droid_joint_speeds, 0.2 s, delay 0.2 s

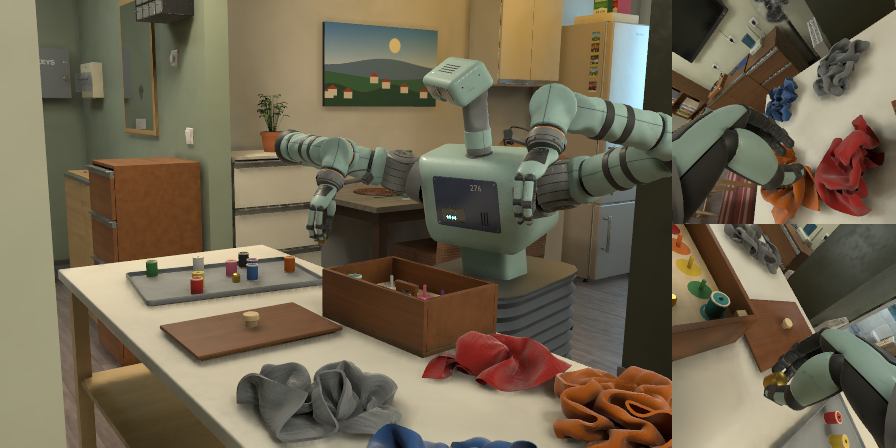R joints 101 73 -70 128 96 -87 94, 491 -133 151, -1 0 -100, 97 26 -1, 13, tips 13 26 104, 18 52 105, 3 51 106. L joints 111 102 -75 110 113 -94 79, 521 386 262, 0 0 -100, -96 -28 0, 21, tips 12 -23 104, 18 -56 105, 3 -56 105. Torso joints 162. Base. Camera 1515 948 442, -69 -70 -17, -71 70 0

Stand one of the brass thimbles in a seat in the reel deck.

[0.22, -0.80, -0.21, -0.34, -0.09, -0.24, 0.55, 1.00, 0.000, 0.000, 0.000, 0.000, 0.000, 0.000, 0.000, 0.000, 0.000, 0.00, 0.00, 0.00, 0.00, 0.00, 0.00, 0.00, 0.74, 0.000, 0.000, 0.000, 0.000, 0.000, 0.000, 0.000, 0.000, 0.000, 0.000, 0.000, 0.000, 0.00]
